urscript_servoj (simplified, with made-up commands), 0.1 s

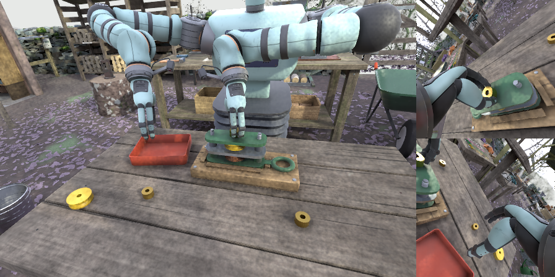R joints 97 80 -88 119 85 -56 63, 519 -203 143, 0 0 -100, 92 39 0, 72, tips 12 -3 104, 18 81 105, 3 82 105. L joints 98 31 -79 109 104 -128 165, 469 -3 123, 1 0 -100, -93 -37 -1, 22, tips 13 -22 104, 18 -56 105, 3 -57 105. Torso joints 211. Base. Camera 932 79 377, -82 -27 -50, -28 96 -7
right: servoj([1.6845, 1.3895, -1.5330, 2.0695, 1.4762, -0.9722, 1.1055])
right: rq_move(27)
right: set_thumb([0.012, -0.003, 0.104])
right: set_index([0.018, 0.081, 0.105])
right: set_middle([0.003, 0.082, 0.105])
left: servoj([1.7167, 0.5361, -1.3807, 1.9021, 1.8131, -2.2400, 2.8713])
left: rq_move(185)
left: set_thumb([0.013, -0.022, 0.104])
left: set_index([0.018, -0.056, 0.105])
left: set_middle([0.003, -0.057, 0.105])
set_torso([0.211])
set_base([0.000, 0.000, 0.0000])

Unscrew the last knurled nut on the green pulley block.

right: servoj([1.6858, 1.3903, -1.5324, 2.0708, 1.4771, -0.9732, 1.1063])
right: rq_move(29)
right: set_thumb([0.013, -0.003, 0.104])
right: set_index([0.018, 0.082, 0.105])
right: set_middle([0.004, 0.082, 0.105])
left: servoj([1.5254, 0.6037, -1.2060, 2.0056, 1.5564, -2.1133, 2.3852])
left: rq_move(179)
left: set_thumb([0.013, -0.020, 0.104])
left: set_index([0.018, -0.058, 0.105])
left: set_middle([0.003, -0.058, 0.105])
set_base([0.000, 0.000, -0.0002])
